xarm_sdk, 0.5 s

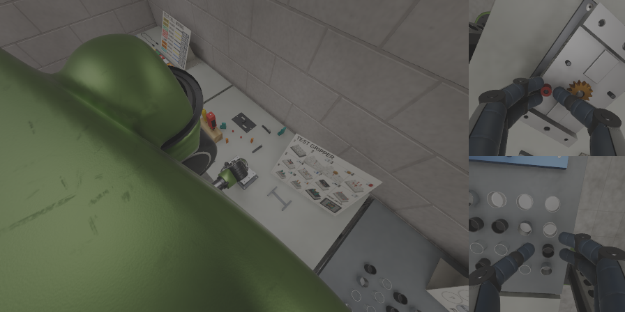R 250 -690 183, 0 0 -100, -99 -17 0, 30, tips 0 -24 146, 12 23 146, -12 23 146. L 287 249 57, -6 0 -100, 87 50 -5, 11, tips 0 16 145, 12 -12 147, -12 -12 146. Base. Camera 71 44 930, 29 33 -90, 75 -66 0
right.set_servo_cartesian([249.6, -690.1, 183.4, 179.8, 0.2, -80.3])
right.set_gripper_position(200)
right.move_thumb(0.0, -24.1, 145.7)
right.move_index(11.5, 22.8, 146.4)
right.move_middle(-11.5, 22.8, 146.4)
left.set_servo_cartesian([286.7, 249.5, 57.3, -177.3, -1.6, 119.9])
left.set_gripper_position(76)
left.move_thumb(0.0, 16.1, 144.8)
left.move_index(11.5, -12.4, 146.7)
left.move_middle(-11.5, -11.9, 146.3)
base.move(0.0, 0.0, 0.0)

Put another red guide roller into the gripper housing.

right.set_servo_cartesian([249.5, -690.0, 183.5, 179.8, 0.1, -80.3])
right.set_gripper_position(205)
right.move_thumb(0.0, -24.3, 145.8)
right.move_index(11.5, 23.4, 146.9)
right.move_middle(-11.5, 23.4, 146.9)
left.set_servo_cartesian([293.5, 258.6, 74.8, -177.3, -1.7, 121.9])
left.set_gripper_position(147)
left.move_thumb(0.0, 20.8, 145.2)
left.move_index(11.5, -17.5, 146.8)
left.move_middle(-11.5, -17.5, 146.4)
base.move(-0.1, 0.0, 0.0)
